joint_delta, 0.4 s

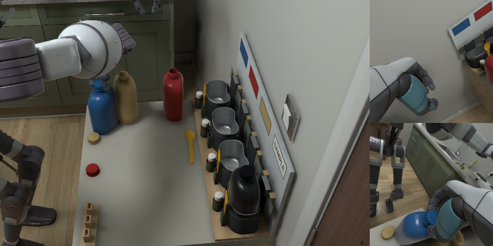R joints 148 31 -123 118 -32 51 97, 492 20 202, 1 2 -100, -71 70 1, 32, tips 12 31 151, 34 81 153, 9 85 153. L joints 120 85 -81 131 59 -71 57, 627 387 285, 15 2 -99, -98 -11 -15, 23, tips 21 -36 153, 29 -80 155, 5 -80 155. Torso joints 415. Base. Camera 817 -1060 1102, -2 71 -70, 100 4 1

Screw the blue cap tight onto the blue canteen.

R495513486519467443579485t513534490i497487497m499483495 L500497499496500500499499t500500500i500499500m500500500
